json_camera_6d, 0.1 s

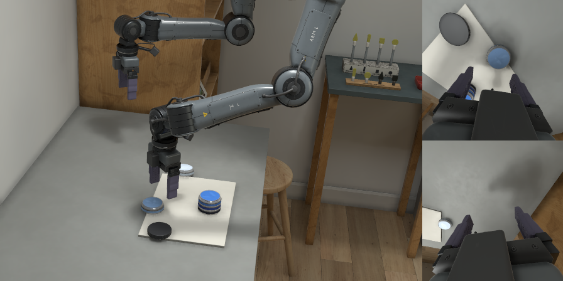R -273 -166 2085, -7 89 46, -38 -44 81, 94. L -133 126 1772, -6 89 46, -57 -41 71, 82. Base. Camera 1009, 7 -89 -46
{"right": {"position": [-0.273, -0.166, 2.085], "rotation": [-0.921, 0.122, -0.370, -0.384, -0.443, 0.810], "gripper": 0.094}, "left": {"position": [-0.133, 0.126, 1.772], "rotation": [-0.816, 0.219, -0.535, -0.574, -0.409, 0.709], "gripper": 0.082}, "base": [0.000, 0.000, 0.000]}

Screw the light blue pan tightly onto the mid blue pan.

{"right": {"position": [-0.273, -0.166, 2.085], "rotation": [-0.921, 0.122, -0.370, -0.384, -0.443, 0.810], "gripper": 0.094}, "left": {"position": [-0.151, 0.131, 1.772], "rotation": [-0.578, 0.333, -0.745, -0.813, -0.317, 0.489], "gripper": 0.082}, "base": [0.000, 0.000, 0.000]}
